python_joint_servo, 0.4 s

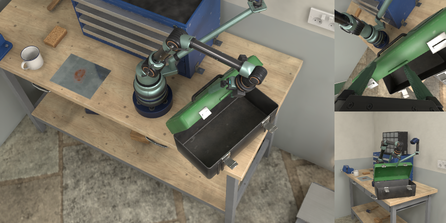R joints -42 24 71 118 57, 254 231 326, -40 -37 -84, 16 88 -46, 80. Camera 1163 -93 1794, -52 7 -85, 26 96 -9
arm.servo_j([-0.737, 0.419, 1.231, 2.068, 0.995])
arm.gripper.move(0.080)

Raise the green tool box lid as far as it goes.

arm.servo_j([-0.814, 0.165, 1.495, 1.950, 1.628])
